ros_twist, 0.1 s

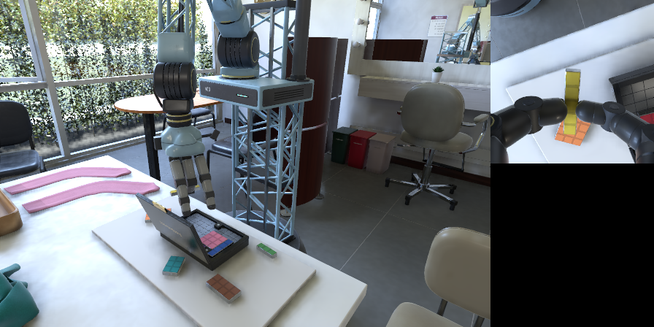R 520 305 73, -1 -1 -100, 27 96 -1, 8, tips 0 -17 158, 30 111 168, 0 14 160, -30 111 167. Base. Camera 887 933 438, -63 -68 -38, -74 68 1

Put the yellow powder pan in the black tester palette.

twist: {linear: {x: -0.014, y: 0.084, z: -0.002}, angular: {x: 0.00, y: 0.02, z: 1.78}}
gripper: {position: 0.000}
thumb: {thumb_x: 0.000, thumb_y: 0.000, thumb_z: 0.000}
index: {index_x: 0.000, index_y: 0.000, index_z: 0.000}
middle: {middle_x: 0.000, middle_y: 0.000, middle_z: 0.000}
ring: {ring_x: 0.000, ring_y: 0.000, ring_z: 0.000}
cmd_vel: {linear: {x: 0.000, y: 0.000}, angular: {z: 0.00}}
